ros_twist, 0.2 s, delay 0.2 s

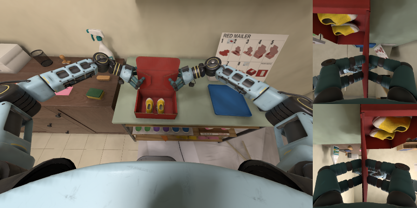R 522 -30 157, 1 88 -47, -100 1 1, 0, tips 19 -10 108, 19 6 108, -19 10 104, -19 -10 105. L 524 86 158, -1 -88 -47, 100 -1 -1, 0, tips 19 11 108, 19 -5 108, -19 -9 104, -19 11 105. Base. Head 0 59. Camera 128 38 576, 52 -2 -86, 1 -100 3

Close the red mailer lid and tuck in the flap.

right_twist: {linear: {x: -0.068, y: 0.000, z: -0.015}, angular: {x: 0.00, y: -0.87, z: 0.00}}
right_gripper: {position: 0.000}
right_thumb: {thumb_x: 0.000, thumb_y: 0.000, thumb_z: 0.000}
right_index: {index_x: 0.000, index_y: 0.000, index_z: 0.000}
right_middle: {middle_x: 0.000, middle_y: 0.000, middle_z: 0.000}
right_ring: {ring_x: 0.000, ring_y: 0.000, ring_z: 0.000}
left_twist: {linear: {x: -0.068, y: 0.000, z: -0.015}, angular: {x: 0.00, y: -0.91, z: 0.00}}
left_gripper: {position: 0.000}
left_thumb: {thumb_x: 0.000, thumb_y: 0.000, thumb_z: 0.000}
left_index: {index_x: 0.000, index_y: 0.000, index_z: 0.000}
left_middle: {middle_x: 0.000, middle_y: 0.000, middle_z: 0.000}
left_ring: {ring_x: 0.000, ring_y: 0.000, ring_z: 0.000}
cmd_vel: {linear: {x: 0.000, y: 0.000}, angular: {z: 0.00}}
head: {pan: 0.00, tilt: 0.00}
